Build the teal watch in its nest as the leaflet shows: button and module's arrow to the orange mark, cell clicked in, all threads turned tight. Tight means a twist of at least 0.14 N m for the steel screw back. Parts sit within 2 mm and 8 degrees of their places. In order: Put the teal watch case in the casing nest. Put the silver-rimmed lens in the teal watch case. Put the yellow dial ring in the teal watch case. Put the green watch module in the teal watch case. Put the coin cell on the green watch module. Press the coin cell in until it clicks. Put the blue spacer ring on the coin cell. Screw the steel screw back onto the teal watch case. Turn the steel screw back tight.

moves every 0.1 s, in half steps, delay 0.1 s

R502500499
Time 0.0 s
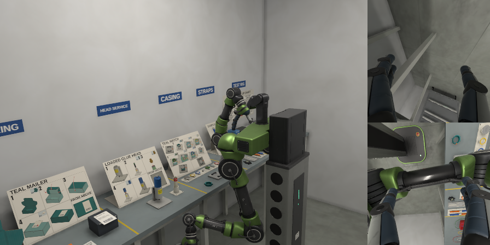C513 R593615681500600500429500571126t500425646i512574647m488574647e560640711 L482770572452588499562533429127t500575645i512426647m488426647e582724567

R502498499 L501498498
R502492499e500494500 L502492499e500494500
R502484499e500486500 L502484499e500486500
R502476499e500478500 L502476501e500476500
R502470499e500472500 L500470500e498468499
R502462499e500464500 L500462500e498460499
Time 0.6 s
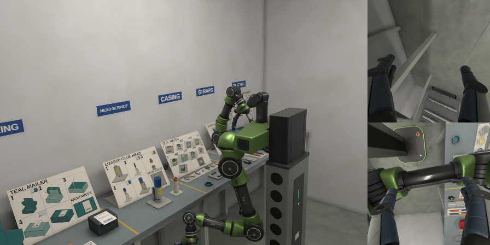C513 R594612681500600500429500571126t500425646i512574647m488574647e560638711 L482767572452588499562533429127t500575645i512426647m488426647e582723567

R501454498e500456500 L501454498e500454500
R501446498e500448500 L502446499e500450500
R502438499e500440500 L502438499e498448499
R502434499e500436500 L502434499e498448499
R502440499e500442500 L500438500e498448499
